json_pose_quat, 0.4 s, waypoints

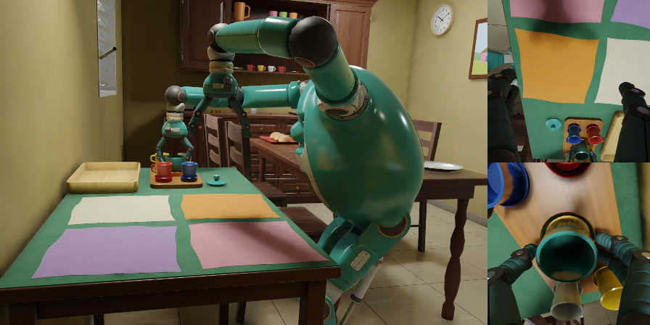R 591 -98 849, 1 -1 -100, 100 -8 1, 74, tips 0 -49 146, 12 41 147, -12 43 147. L 393 298 1002, 0 0 -100, 96 26 0, 126, tips 0 75 145, 12 -74 147, -12 -74 147. Base. Camera 302 1339 1105, 2 -98 -17, -100 -3 4
{"right": {"position": [0.591, -0.098, 0.849], "rotation": [0.005, 0.734, 0.679, 0.002], "gripper": 0.074, "thumb": [0.000, -0.049, 0.146], "index": [0.012, 0.041, 0.147], "middle": [-0.012, 0.043, 0.147]}, "left": {"position": [0.393, 0.298, 1.002], "rotation": [0.002, 0.607, 0.795, 0.001], "gripper": 0.126, "thumb": [0.000, 0.075, 0.145], "index": [0.012, -0.074, 0.147], "middle": [-0.012, -0.074, 0.147]}, "base": [0.000, 0.000, 0.000]}

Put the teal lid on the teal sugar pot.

{"right": {"position": [0.591, -0.098, 0.851], "gripper": 0.079, "thumb": [0.000, -0.048, 0.146], "index": [0.012, 0.048, 0.146], "middle": [-0.012, 0.047, 0.147]}}
